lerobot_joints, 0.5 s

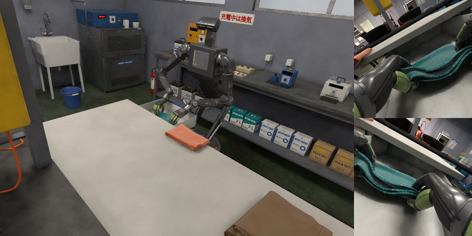R joints 31 35 -78 100 -23 -50 99, 466 -70 697, 33 25 -91, 94 2 35, 18, tips 15 31 124, 21 64 125, 4 64 125, -13 63 122, -28 64 109. L joints -2 13 -26 100 -13 -37 43, 473 91 698, 35 -23 -91, -93 -2 -36, 17, tips 15 -30 124, 21 -63 125, 4 -63 125, -13 -63 121, -28 -64 109. Torso joints 396. Base. Camera 1558 1140 1549, -65 -60 -47, -71 70 8
{"right_j1.pos": 30.5, "right_j2.pos": 35.4, "right_j3.pos": -77.9, "right_j4.pos": 100.1, "right_j5.pos": -23.1, "right_j6.pos": -50.1, "right_j7.pos": 98.8, "right_grip.pos": 19, "right_thumb_x.pos": 15.2, "right_thumb_y.pos": 30.7, "right_thumb_z.pos": 124.0, "right_index_x.pos": 20.8, "right_index_y.pos": 64.0, "right_index_z.pos": 124.6, "right_middle_x.pos": 4.5, "right_middle_y.pos": 63.6, "right_middle_z.pos": 124.9, "right_ring_x.pos": -12.6, "right_ring_y.pos": 62.9, "right_ring_z.pos": 121.6, "right_little_x.pos": -27.8, "right_little_y.pos": 64.1, "right_little_z.pos": 109.4, "left_j1.pos": -2.2, "left_j2.pos": 13.1, "left_j3.pos": -26.4, "left_j4.pos": 100.3, "left_j5.pos": -13.3, "left_j6.pos": -36.5, "left_j7.pos": 42.9, "left_grip.pos": 18, "left_thumb_x.pos": 14.8, "left_thumb_y.pos": -30.4, "left_thumb_z.pos": 124.0, "left_index_x.pos": 21.1, "left_index_y.pos": -62.7, "left_index_z.pos": 124.9, "left_middle_x.pos": 4.0, "left_middle_y.pos": -62.8, "left_middle_z.pos": 124.7, "left_ring_x.pos": -12.6, "left_ring_y.pos": -63.1, "left_ring_z.pos": 121.2, "left_little_x.pos": -27.8, "left_little_y.pos": -63.7, "left_little_z.pos": 109.3, "t1.pos": 396.1, "forward.pos": 0.0, "left.pos": 0.0, "turn_left.pos": 0.0}

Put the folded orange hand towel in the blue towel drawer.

{"right_j1.pos": 30.7, "right_j2.pos": 35.6, "right_j3.pos": -77.8, "right_j4.pos": 100.9, "right_j5.pos": -22.6, "right_j6.pos": -50.5, "right_j7.pos": 98.4, "right_grip.pos": 34, "right_thumb_x.pos": 15.2, "right_thumb_y.pos": 22.6, "right_thumb_z.pos": 123.9, "right_index_x.pos": 20.9, "right_index_y.pos": 71.1, "right_index_z.pos": 125.1, "right_middle_x.pos": 3.7, "right_middle_y.pos": 70.9, "right_middle_z.pos": 124.9, "right_ring_x.pos": -12.6, "right_ring_y.pos": 71.5, "right_ring_z.pos": 121.6, "right_little_x.pos": -27.9, "right_little_y.pos": 73.4, "right_little_z.pos": 109.4, "left_j1.pos": -2.2, "left_j2.pos": 13.1, "left_j3.pos": -26.4, "left_j4.pos": 100.9, "left_j5.pos": -13.2, "left_j6.pos": -37.1, "left_j7.pos": 42.8, "left_grip.pos": 36, "left_thumb_x.pos": 15.4, "left_thumb_y.pos": -21.6, "left_thumb_z.pos": 124.0, "left_index_x.pos": 21.1, "left_index_y.pos": -72.0, "left_index_z.pos": 125.0, "left_middle_x.pos": 4.0, "left_middle_y.pos": -72.1, "left_middle_z.pos": 124.8, "left_ring_x.pos": -12.6, "left_ring_y.pos": -71.3, "left_ring_z.pos": 121.2, "left_little_x.pos": -27.8, "left_little_y.pos": -73.4, "left_little_z.pos": 109.3, "t1.pos": 396.1, "forward.pos": 0.2, "left.pos": 0.0, "turn_left.pos": 0.0}
